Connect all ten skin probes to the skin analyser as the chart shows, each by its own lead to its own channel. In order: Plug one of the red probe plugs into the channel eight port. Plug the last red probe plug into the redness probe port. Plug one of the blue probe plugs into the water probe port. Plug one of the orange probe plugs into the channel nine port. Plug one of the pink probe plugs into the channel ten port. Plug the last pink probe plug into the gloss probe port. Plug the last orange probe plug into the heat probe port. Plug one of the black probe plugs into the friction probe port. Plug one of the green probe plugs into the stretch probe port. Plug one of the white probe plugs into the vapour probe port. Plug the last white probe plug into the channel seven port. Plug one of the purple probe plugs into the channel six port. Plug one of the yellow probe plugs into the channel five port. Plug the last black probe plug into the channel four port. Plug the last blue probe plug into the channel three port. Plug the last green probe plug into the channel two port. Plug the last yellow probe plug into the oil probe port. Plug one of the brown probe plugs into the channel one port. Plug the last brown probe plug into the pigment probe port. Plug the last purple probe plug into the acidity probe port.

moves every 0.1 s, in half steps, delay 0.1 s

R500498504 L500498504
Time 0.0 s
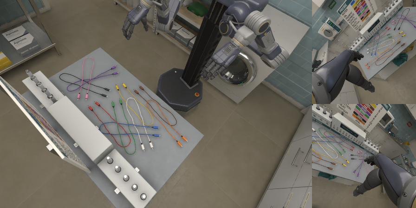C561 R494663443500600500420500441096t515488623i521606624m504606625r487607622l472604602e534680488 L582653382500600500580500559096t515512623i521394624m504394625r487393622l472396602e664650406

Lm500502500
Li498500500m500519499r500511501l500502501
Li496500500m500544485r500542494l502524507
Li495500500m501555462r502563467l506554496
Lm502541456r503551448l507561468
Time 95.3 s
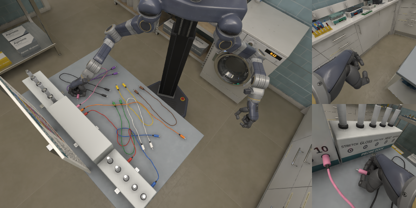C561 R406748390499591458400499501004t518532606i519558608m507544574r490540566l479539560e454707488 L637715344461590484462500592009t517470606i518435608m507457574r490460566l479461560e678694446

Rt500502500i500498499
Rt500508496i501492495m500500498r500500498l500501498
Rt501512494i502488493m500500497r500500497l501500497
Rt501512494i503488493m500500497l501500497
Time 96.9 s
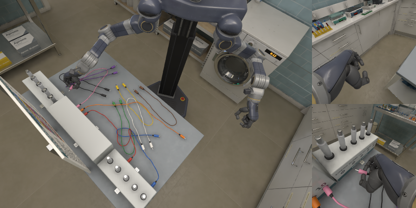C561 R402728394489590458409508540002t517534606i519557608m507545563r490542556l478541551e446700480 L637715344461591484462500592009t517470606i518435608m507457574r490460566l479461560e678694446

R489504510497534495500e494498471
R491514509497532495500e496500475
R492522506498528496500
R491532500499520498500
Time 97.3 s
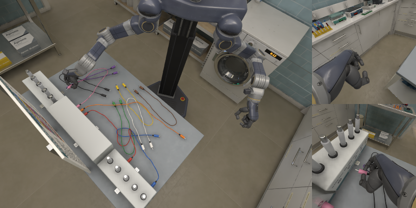C561 R399731396482590460424513563003t517534606i518557608m507545563r490543556l478542550e446701473 L637715344461591484462500592009t517470606i518435608m507457574r490460566l479461560e678694446

R493532495499512498500
R496524496
R499512498
hold
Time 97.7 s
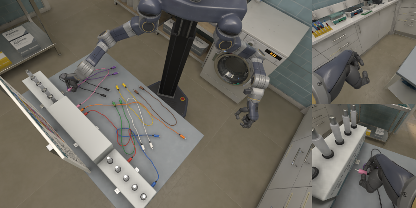C561 R398736394481590461428514568003t517534606i518557608m507545563r490543556l478542550e447703470 L637715344461591484462500592009t517470606i518435608m507457574r490460566l479461560e678694446

R501500502
hold
hold
R494500492503506496500
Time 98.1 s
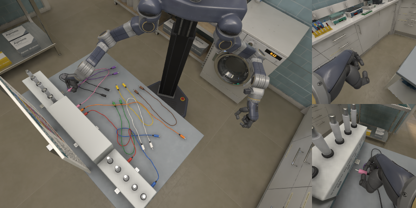C561 R398736394481590461427514567003t517534606i518557608m507545563r490543556l478542550e447703470 L637715344461591484462500592009t517470606i518435608m507457574r490460566l479461560e678694446

R488498486507510492500
R486498482506508495500
R486498485
R488498490
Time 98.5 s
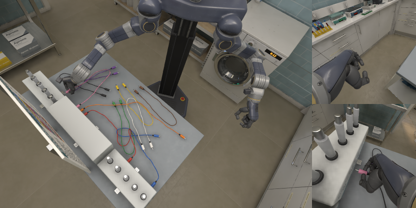C561 R395737391482592465432514572003t517534606i518557608m507545563r490543556l478542550e445700463 L637715344461591484462500592009t517470606i518435608m507457574r490460566l479461560e678694446

R492496493
R492498493500502500500
R493500495500504500500e495488489
Ri501493496
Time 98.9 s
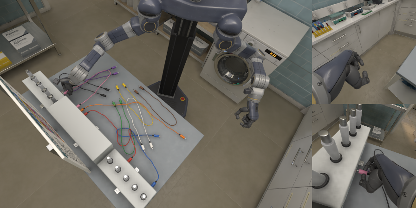C561 R394736389482592466433514572002t517534606i518557608m507545563r490543556l478542550e444699461 L637715344461590484462500592009t517470606i518435608m507457574r490460566l479461560e678694446

R498498496t502507497i502492496
Rt502509496i502490495
Rt502510495i502489494
Rt502513493i502486492l500500501
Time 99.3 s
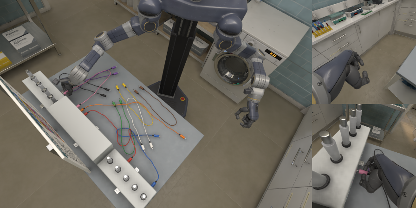C561 R393736389481592466433514573002t516534606i519557608m507545563r490543556l478542550e444698461 L637715344461590484462500592009t517470606i518435608m507457574r490460566l479461560e677694446

R496498496500506500500t504520488i505481487r500500501
R494498492500510500500t504521487i504480486
R493498490500512500500i504480486
R494498492498512501500r500500499
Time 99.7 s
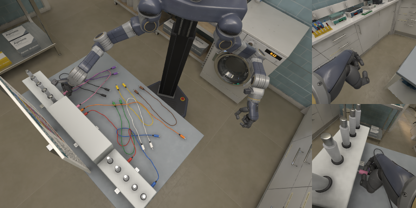C561 R393736388480592467437514576001t515535606i519556608m507545563r490543556l478542551e444698458 L637715344461590484462500592009t517470606i518435608m507457574r490460566l479461560e677694446

R491498491498512501500
R488498490500510500500
R488498490500508500500
R487498488498508501500
